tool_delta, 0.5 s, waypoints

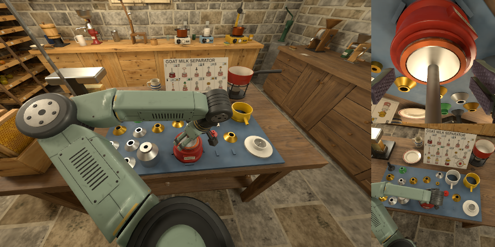R 10 421 334, -30 91 30, -71 0 -71, 106. Base. Head -5 45. Camera 529, 0 71 71, 100 0 0

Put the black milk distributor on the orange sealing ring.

R498501475500500500501
